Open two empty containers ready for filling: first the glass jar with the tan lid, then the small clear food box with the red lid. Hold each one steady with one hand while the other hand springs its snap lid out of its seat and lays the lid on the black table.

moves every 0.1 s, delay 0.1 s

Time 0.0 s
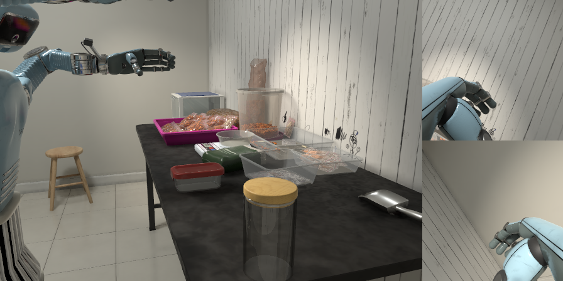C513 R488470397588528539543489410108t516523626i525655627m507655627r489656622l472656603e400488352 L456504529571538440430530435108t516477626i525345627m507345627r489344622l472344603e340500578

hold
R501504499 L501503501500501499500
R502511497500499500500 L503508503499503498500
R504521496 L507514505498505497500
R506529494500498501500 L509520507497507496500
R508533493500498501500 L508520508497508495500e500516505
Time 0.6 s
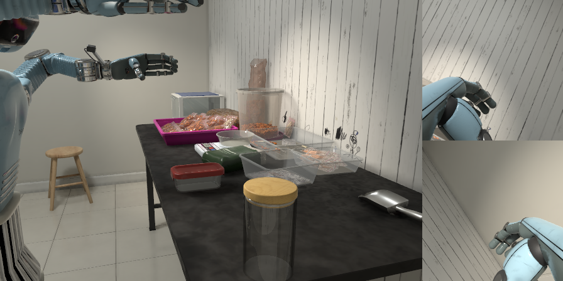C513 R490479395587529541545489411108t516523626i525655627m507655627r489656622l472656603e402496348 L459510530568533434426531440108t516477626i525345627m507345627r489344622l472344603e339503579

R508532493500498500500 L507518506497508495500e502528509
R507531494500498500500 L507516502497508496500e504541511
R507535493500498501500 L509516499498508498500e507542509
R509543490500498502500 L513518496500507500500e514535506
R510547489500498501500 L517516489504504504500
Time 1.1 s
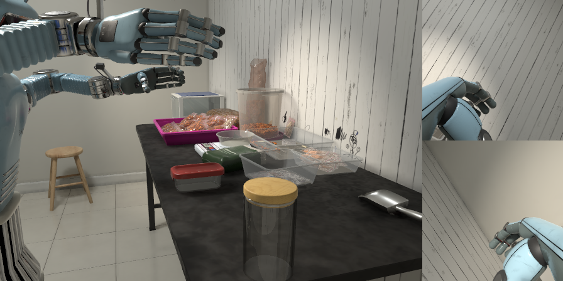C513 R495499391585530544549490413108t516523626i525655627m507655627r489656622l472656603e405515343 L464519531558527423420534451108t516477626i525345627m507345627r489344622l472344603e343522584

R510547490500498501500e492539492 L520515483507500509500e530503501
R510547490500497501500e488535493 L523513478509498511500e540504500
R511547490500497501500e486534494 L526514472509498512500
R510548489500497501500e485531496 L527512467510498512500
R511550489500497501500e484530497 L527512465510498512500
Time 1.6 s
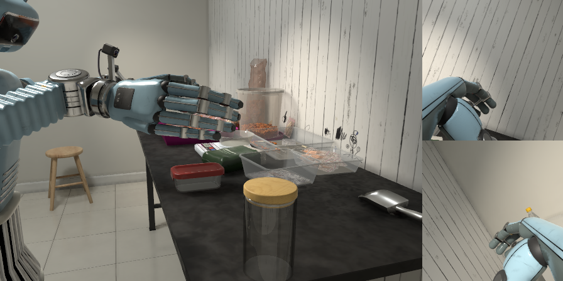C513 R500526386582532548554490416108t516523626i525655627m507655627r489656622l472656603e398535339 L477528517552549430415525454108t516477626i525345627m507345627r489344622l472344603e367526583

R511549489500497501500e486535501 L526510465510498512500
R509548489500498501500e486541504 L525507465510498512500
R510549489500498501500e487537506 L525508466510498513500
R510547490500497501500 L525507467510499512500
R509544491501497501500e487534509 L522506470509499510500
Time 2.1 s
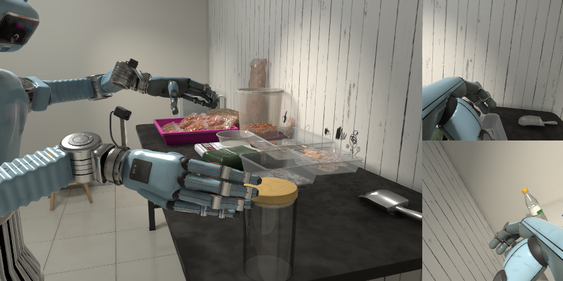C513 R506554380578533553558490419108t516523626i525655627m507655627r489656622l472656603e390554341 L491534498539572442411513456108t516477626i525345627m506345627r489344622l472344603e399523569

R508538492501498501500e490533511 L518505475508499509500
R506530493500499501500e493521508 L514504481506499507500
R504520495 L510502486504499505500
R502513497 L506501492502499503500
R501505499500500500500 L502501497
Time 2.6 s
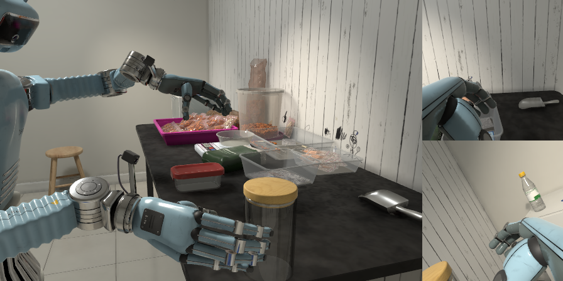C513 R509568377577534555560491421108t516523626i525655627m507655627r489656622l472656603e387565345 L498537488531581451411507455108t516477626i525345627m507345627r489344622l472344603e411520558

L500500500
hold
hold
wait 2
R499498500
hold
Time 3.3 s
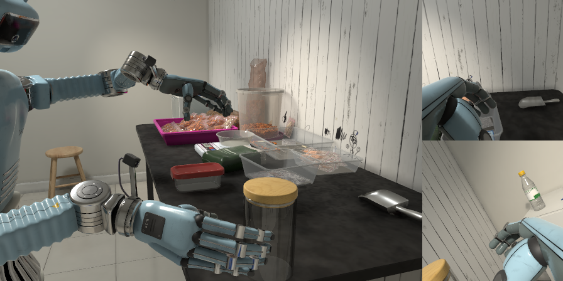C513 R510569377577534555560491421108t516523626i525655627m507655627r489656622l472656603e387566346 L498537488531582451411507455108t516477626i525345627m507345627r489344622l472344603e412519557

hold
hold
R503503505500499500500
R506507511500498500500
R508511517500497500500
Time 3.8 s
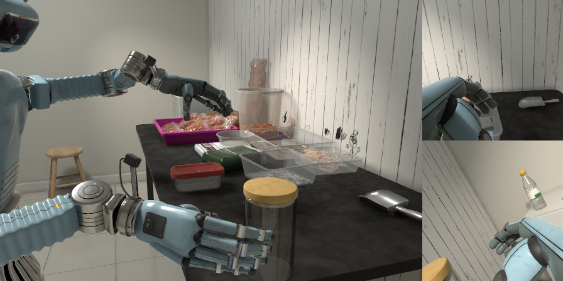C513 R511570379576534556562491422108t516523626i525655627m507655627r489656622l472656603e388567347 L498537488531582451411507455108t516477626i525345627m507345627r489344622l472344603e412519557

R511514522500496500500e513510510
R515515526500496500500e517512513
R517514526500497500500e520514516
R517510522e519512515
R516505517e518508514
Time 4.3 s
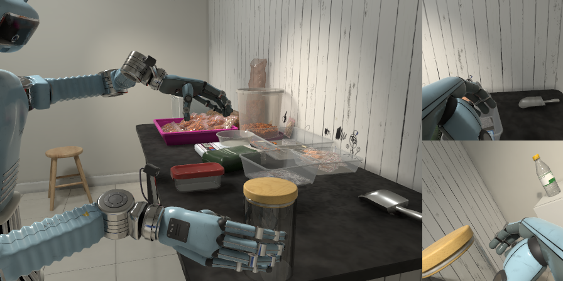C513 R519578392573534560566491425108t516523626i525655627m507655627r489656622l472656603e398574354 L498537488531582451411506455108t516477626i525345627m506345627r489344622l472344603e412520557

R514503514
R512503512
R511503510
R509502509
R505500505
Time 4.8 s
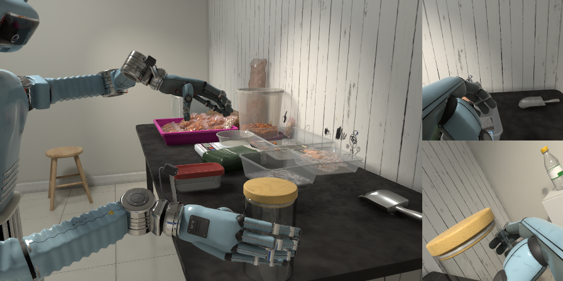C513 R526580399573534560566491425108t516523626i525655627m507655627r489656622l472656603e405577361 L498537488531582451411507455108t516477626i525345627m506345627r489344622l472344603e412519557

hold
hold
R499500500
Rt500505500i500494500m500494500r500494500l500497503
Rt500509502i500488500m500488500r500488500l500491503
R499500500t500511501i500488500m500488500r500488500
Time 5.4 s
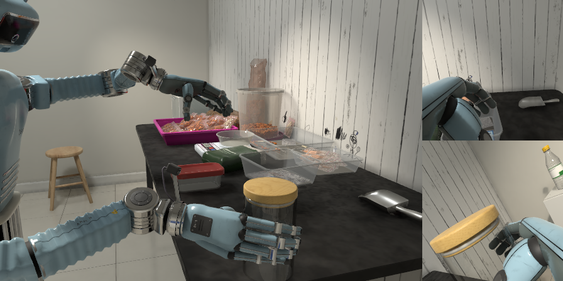C513 R527580399573534560566491425106t516527627i525650627m506649627r489650622l472652606e405578361 L498537488531582451411506455108t516477626i525345627m506345627r489344622l472344603e412519557

Rt500510500i500503500m500488500r500488500l500489500
Rt500505499m500495500r500495500l500496499
Rt500503502i500496500m500499500r500497500l500496500
Rt500507501i500487501m500498501
Rt500517501i499484501m500492501r500497501l500499500
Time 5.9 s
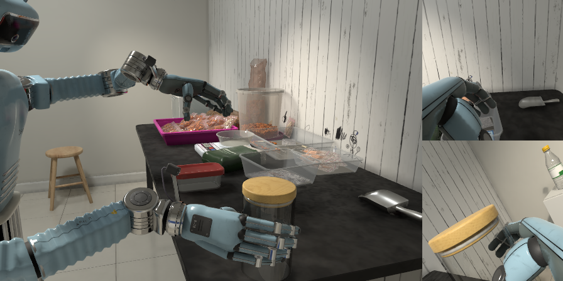C513 R526580399573534560566491425103t516528627i525647627m506647626r488644622l472641606e405578361 L498537488531582451411506455108t516477626i525345627m507345627r489344622l472344603e412519557

Rt500519501i499486502m500491501
Rt500519502
R499499500m500488502r501496501
R499499501i499483504
R499499501
hold
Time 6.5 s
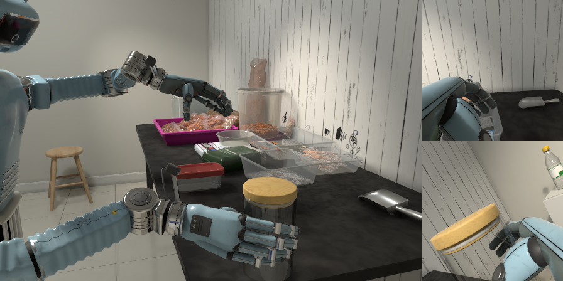C513 R526580399573534560566491425103t516530627i525651626m506650626r489647621l472641606e405578361 L498537488531582451411506455108t516477626i525345627m507345627r489344622l472344603e412519557

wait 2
R498493502 L501500494501501500500
R497488504 L502500487501502500500
R494485510e504495498 L503500480500503500500
R489486518e505498501 L504501474500503500500
R484491529e504506508 L506502467500504499500
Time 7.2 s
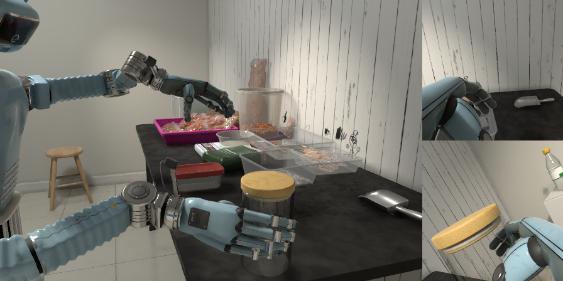C513 R525576401573534560566491425103t516530627i525651626m506650626r489647621l472641606e406577361 L499537482529582451410507458108t516477626i525345627m507345627r489344622l472344603e415520554

R481496536t500514502i500481504e503513515 L507503462500505499500
R479497540e504516519 L507502459500506500500
R479498541e504516521 L507502458499506500500
R481501536e503514520 L508502457499506499500
R484503530 L508502457500506499500
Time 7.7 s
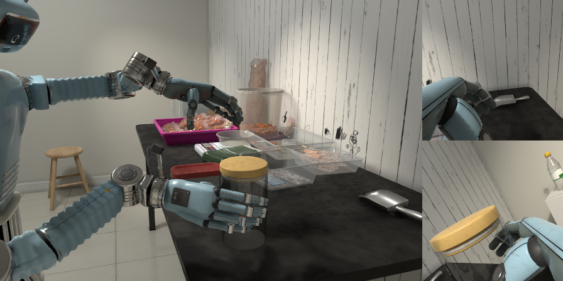C513 R515574420573534559565491425101t516532627i525650626m506649626r489647622l472641606e408583369 L503539461524582448406506467108t516477626i525345627m507345627r489344622l472344603e424520539

R490507519 L508502457500505500500e512499467
R495509511 L508502457500505499500e510498467
R497509505 L507507459501505499500e508502468
R498507502500499500500 L507512465501505500500e507504469
R498503501 L505516475504502500500
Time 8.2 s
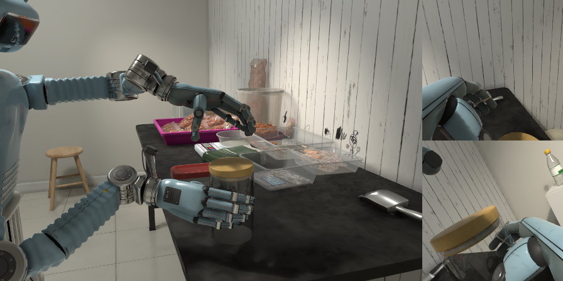C513 R510579430573534560566491425101t516532627i525650626m506649626r489647622l472641606e407588376 L508542435518583447403506478108t516477626i525345627m507345627r489344622l472344603e430521518

L503518485506500500500
L502516492505500500500
L501512496504500500500
L500506499
hold
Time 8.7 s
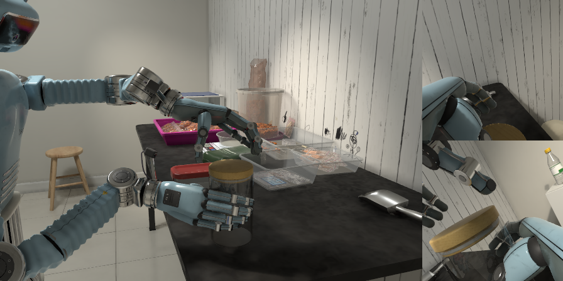C513 R510580430572534560566491426101t516532627i525650626m506649626r489647621l472641606e407588375 L510551429516587454402508480108t516477626i525345627m506345627r489344622l472344603e431522510

hold
hold
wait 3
L499506501
L500513502
L500515501
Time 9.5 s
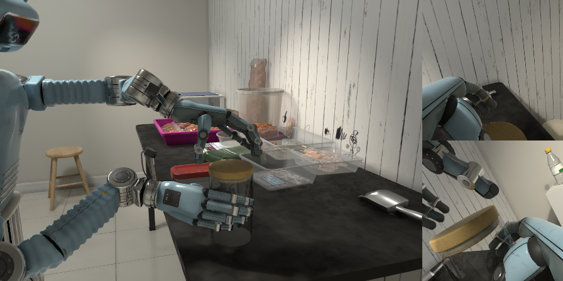C513 R510580430572534560566491426101t516532627i525650626m506649626r489647621l472641606e407588375 L510553429517587454402508480108t516477626i525345627m506345627r489344622l472344603e431524511

L499514500
L499512500
L500511500e500503499
L500506500
hold
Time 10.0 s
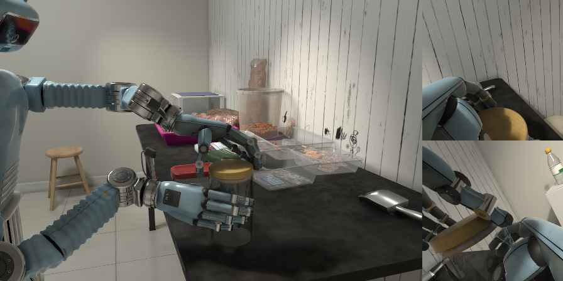C513 R510580430572534560566491426101t516532627i525650626m506649626r489647621l472641606e407588375 L510560429516587454402508480108t516477626i525345627m506345627r489344622l472344603e431527511

Rt501513502i498480504m501487502r499495502
hold
Lt500495500i500506500m500506500r500506500l500503503
Lt500491502i500512500m500512500r500512500l500509503
Lt500489501i500512500m500512500r500512500
Lt500490500i500499500m500499500r500505500l500505500
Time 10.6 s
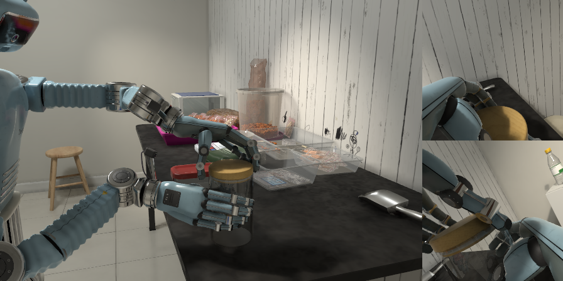C513 R510580430572534560566491426100t516533628i525650626m506649627r488646622l472641606e407588375 L510560429517587454402508480099t516469628i525354627m507354627r489355622l472353607e431527511

Lt500495499r500504500l500504499
Lt500499500i500502500m500501500r500504500
Lt500497501i500509501m500506500r500501500
Lt500489500i499514502m500510501r500502501l500501500
Lt500484501i499516503m500511501r500502501
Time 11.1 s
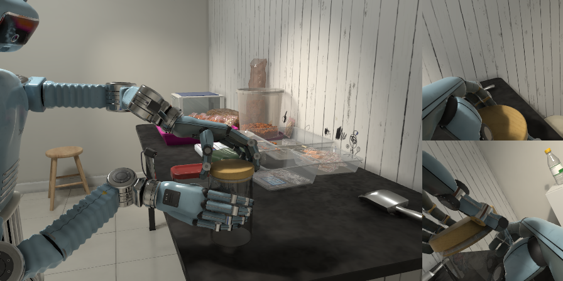C513 R510580430572534560566491426100t517533628i525650626m506649627r488646622l472641606e407588375 L510560429517587454402508480102t516469628i525351626m507350626r488357622l473357606e431527511

R500500501 L499498500
L499497500
R499501501 L500494500r501502500
L500492500
L500491501
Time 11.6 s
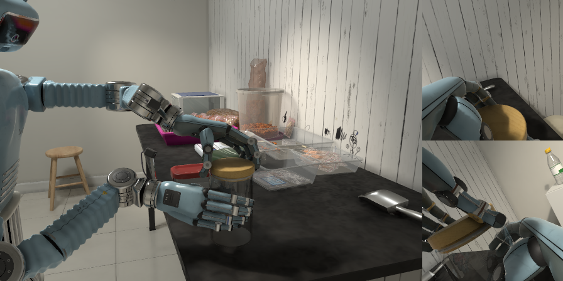C513 R510580430572534560566491426100t517533628i525650626m506649627r488646622l472641606e407588375 L510558429516587454402507480104t516469626i525349626m506349626r488356622l473357606e431526511

L500490501
R499501500 L499489500
L499486500
L500484500
Rt499512501r500497501 L500483500
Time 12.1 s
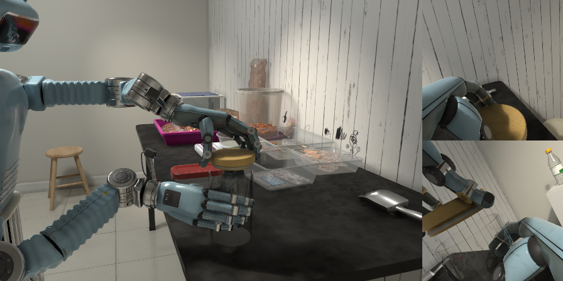C513 R510580431572534560566491426100t517533628i525650626m507649627r488646622l472641606e407588375 L510552429517587454402508480104t516469626i525349626m506348626r488356622l473357606e431524511

L499484500
L499487500
L500493500
hold
R500501500
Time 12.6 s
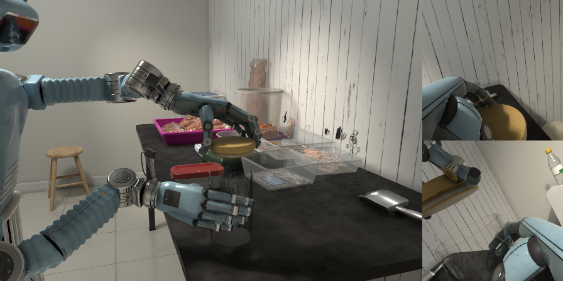C513 R510580431572534560566491426101t517532628i525650626m507649627r488646622l472641606e407588375 L510546429516587454402508480104t516469626i525349626m506348626r488356622l473357606e431520511

hold
R500500499 L500499501
R501495496 L504499506
R503491492 L509499511e500497505
R508490484 L513499514499499500500e499497507
R513491475 L514498516i498519504m500513502r501501500
